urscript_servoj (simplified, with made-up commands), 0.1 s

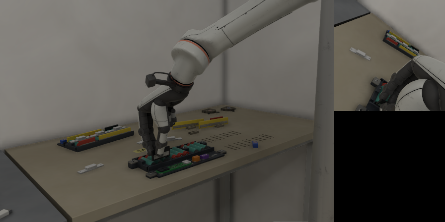R joints -61 -4 122 -33 33 29, 339 448 861, 0 0 -100, 76 65 0, 2, tips 21 54 177, 34 76 178, 9 78 178, -15 61 80, -31 60 72. Torso joints 334. Base. Camera -518 355 1149, 98 7 -21, 6 -100 -3
servoj([-1.0578, -0.0772, 2.1337, -0.5721, 0.5841, 0.5083])
rq_move(252)
set_thumb([0.021, 0.054, 0.177])
set_index([0.034, 0.076, 0.178])
set_middle([0.009, 0.078, 0.178])
set_ring([-0.015, 0.061, 0.080])
set_little([-0.031, 0.060, 0.072])
set_torso([0.334])
set_base([0.000, 0.000, 0.0000])

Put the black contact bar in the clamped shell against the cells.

servoj([-1.0723, -0.0805, 2.1474, -0.6392, 0.5758, 0.5896])
rq_move(255)
set_thumb([0.022, 0.062, 0.174])
set_index([0.033, 0.072, 0.177])
set_middle([0.009, 0.075, 0.177])
set_ring([-0.015, 0.062, 0.079])
